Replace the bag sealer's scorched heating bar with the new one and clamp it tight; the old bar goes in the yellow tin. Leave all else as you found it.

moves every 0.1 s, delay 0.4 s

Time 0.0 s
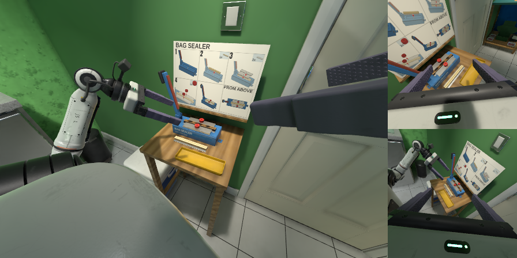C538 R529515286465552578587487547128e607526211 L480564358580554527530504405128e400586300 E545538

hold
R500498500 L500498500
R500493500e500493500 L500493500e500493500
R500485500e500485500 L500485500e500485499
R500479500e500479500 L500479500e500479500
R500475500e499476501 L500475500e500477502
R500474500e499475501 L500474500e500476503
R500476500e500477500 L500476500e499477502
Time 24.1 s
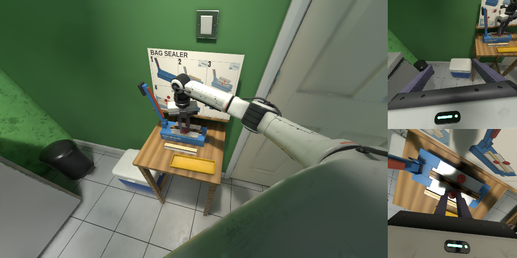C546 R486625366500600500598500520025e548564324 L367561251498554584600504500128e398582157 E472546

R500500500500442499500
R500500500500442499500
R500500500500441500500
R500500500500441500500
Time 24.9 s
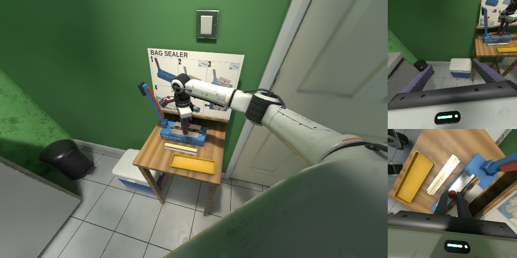C546 R486625366500600500459500591025e550558326 L367561251498554584600504500128e398582157 E472546

R500500500500442499500
R500500500500441500500
R500500500500445500511
R500500500500466499500
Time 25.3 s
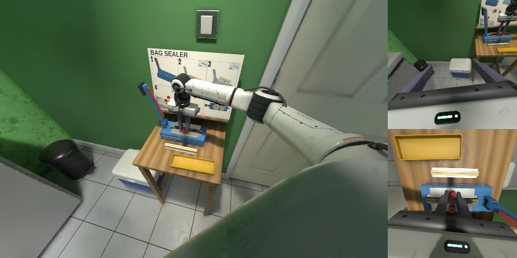C546 R486625366500600500403500525025e550556326 L367561251498554584600504500128e398582157 E472546

hold
R500500500500498500500
hold
hold
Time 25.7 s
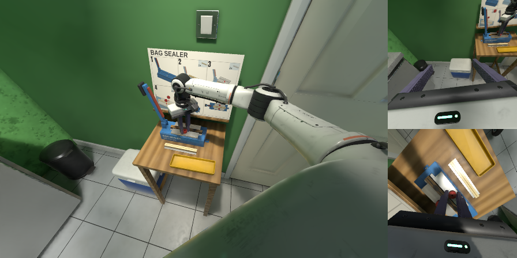C546 R486625366500600500416500446026e550554327 L367561251498554584600504500128e398582157 E472546

hold
R500496500501523500500
R500492500503546500500
R500490501504553500500
R500491501503554501500e501503499
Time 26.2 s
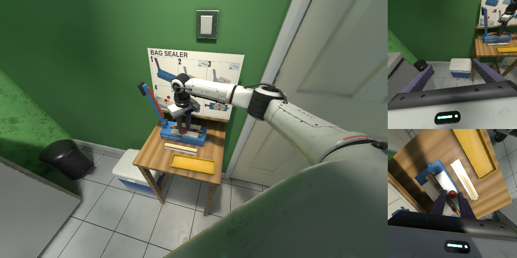C546 R486625366500600500418500442036e550554327 L367561251498554584600504500128e398582157 E472546

R501493502503554502500e501505499
R501495503504553502500
R502496505504554503500
R501497506504554504500
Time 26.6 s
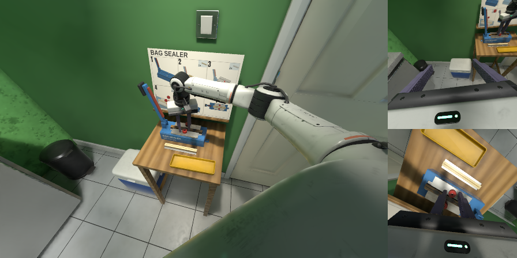C546 R486622366501600504400501493036e551554327 L367561251498554584600504500128e398582157 E472546

R502498507503553504500
R501499507503553505500
R502500507504553505500
R502500508505553505500
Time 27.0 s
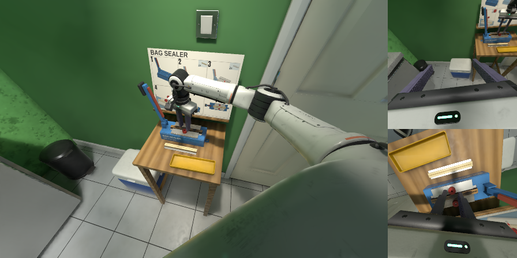C546 R486619368502600508427496568036e551555327 L367561251498554584600504500128e398582157 E472546

R502499509505553506500
R502500509504553507500e497509497
R502501508504553507500
R502501508505553507500
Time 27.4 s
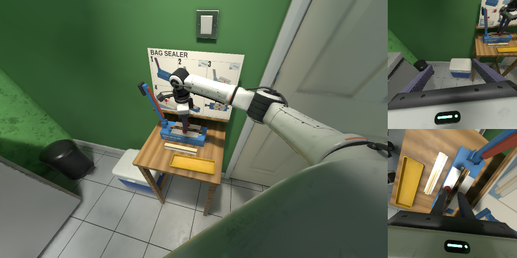C546 R487619371503599511499489599036e550557326 L367561251498554584600504500128e398582157 E472546

R502500508505553508500
R502501507504553509500
R501502507504553509500
R501503506504553509500
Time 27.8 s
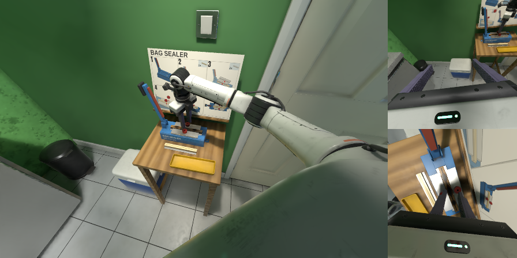C546 R488619375504599515572487568036e549560325 L367561251498554584600504500128e398582157 E472546

R501503505503552509500
R502504505502552509500e493509495
R501506503501553509500e492510494
R501508501501553509500e494509495
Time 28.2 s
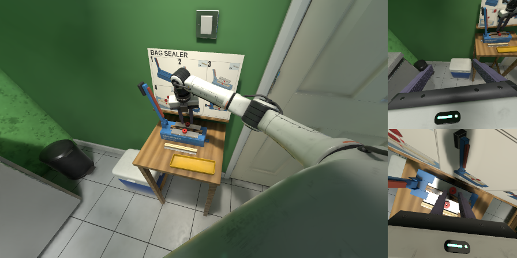C546 R489619378504598517600497493036e547563324 L367561251498554584600504500128e398582157 E472546

R500509500500553509500e496504498
R500509500500549508500e496503498
R499505500500530505500e497502499
R500502500500510502500
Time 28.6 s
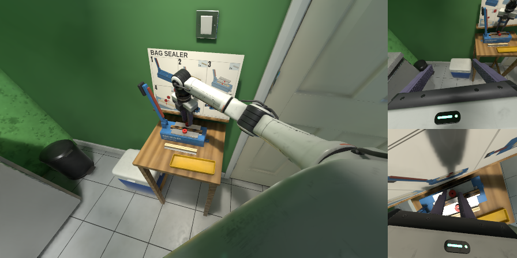C546 R489621380505598517564510423036e545566322 L367561251498554584600504500128e398582157 E472546

hold
R500500500500500500500
hold
R500500500500500500464
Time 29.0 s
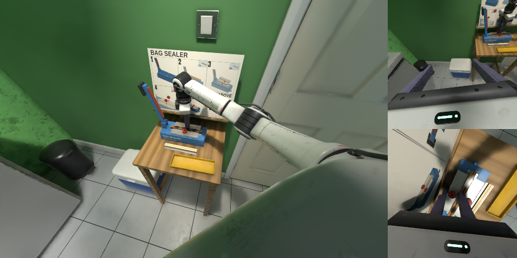C546 R489625380504599514502514401036e543568321 L367561251498554584600504500128e398582157 E472546

hold
hold
hold
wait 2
R500500500500496499500
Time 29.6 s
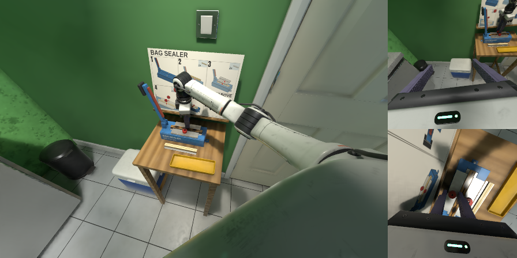C546 R489625380503599514500514401036e543568322 L367561251498554584600504500128e398582157 E472546

R500500500500475496500
R499500500500453492500
R499500499500444491500
R500500499500443491500
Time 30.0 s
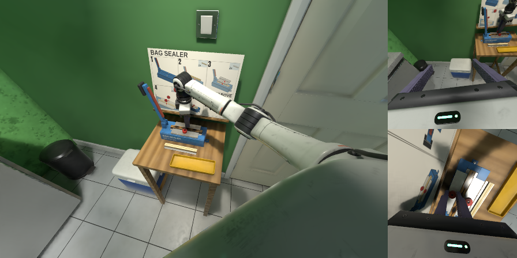C546 R489625380503599514501514401025e543568322 L367561251498554584600504500128e398582157 E472546

R500500499499443490500
R500500499498443490500
R500500499496443490500
R500499499495443490500
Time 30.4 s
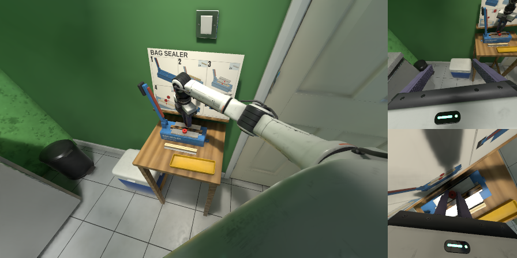C546 R489625380504599516565510424024e545566323 L367561251498554584600504500128e398582157 E472546

R500499499495443490500
R500499499495442491500
R500499500496442491500
R500499500497442491500
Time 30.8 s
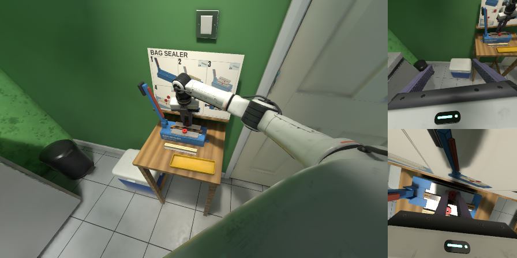C546 R489625380504599517600496501024e547563324 L367561251498554584600504500128e398582157 E472546

R500499500498442491500e498496500
R500499500499443492500
R500499499499443492500
R500499499499442492500
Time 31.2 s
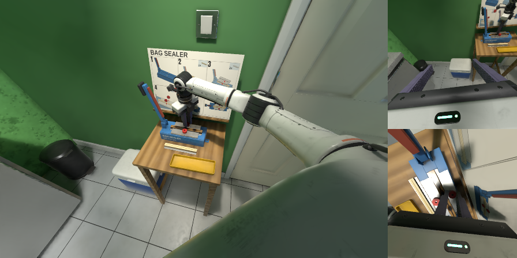C546 R489625380502599513562489578024e548558326 L367561251498554584600504500128e398582157 E472546

R500499499499442492500
R500499499498442492500
R500499499498442492500
R500499499498443492500
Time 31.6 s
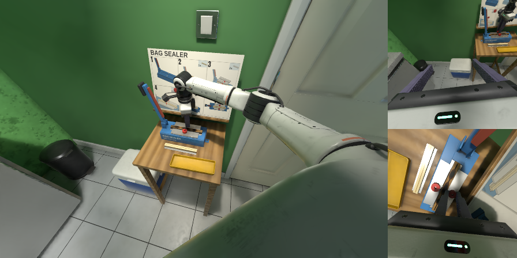C546 R489625380503599513479488597024e547557326 L367561251498554584600504500128e398582157 E472546

R500500499498443492500
R500500499497442492500
R500500499497442491500
R500499499498447491510
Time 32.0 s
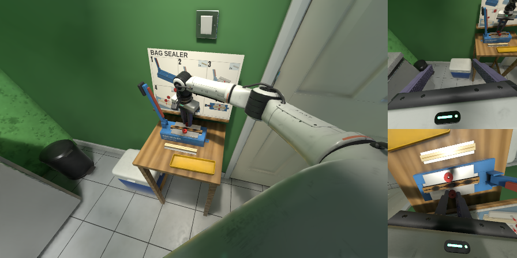C546 R489625380503599514411496545023e548554327 L367561251498554584600504500128e399582157 E472546

R500499499500467494500
R500500499500488497500
hold
hold
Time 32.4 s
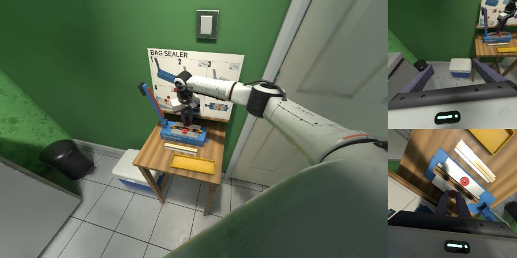C546 R489625380502599512408507461023e549552327 L367561251498554584600504500128e398582157 E472546

hold
R501499501
hold
hold
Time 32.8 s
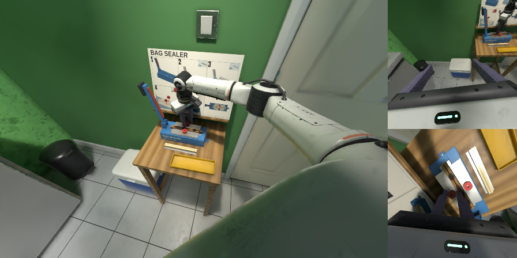C546 R489625380503599512418509444033e548551328 L367561251498554584600504500128e399582157 E472546

hold
R500501500501525503500
R500501501502549507500
R500501501502557508500e501508498
R500500500502558507500
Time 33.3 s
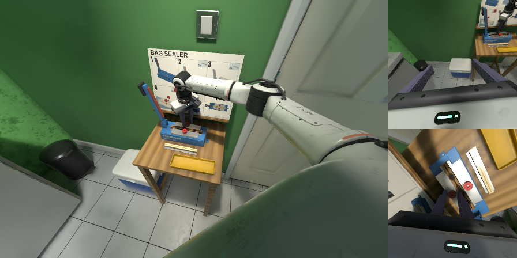C546 R489624380503599513418510444033e548551328 L367561251498554584600504500128e399582157 E472546

R500500499502558507500
R500500500502558508500
R500500500502559508500
R500500500502559508500
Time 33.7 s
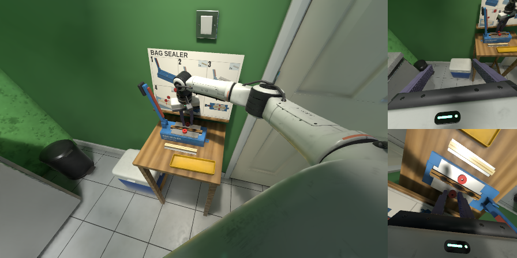C546 R489625380503599513400503499033e548553327 L367561251498554584600504500128e398582157 E472546

R500500500502558508500
R500500500502558507500
R500500500502558507500
R500500500502558508500
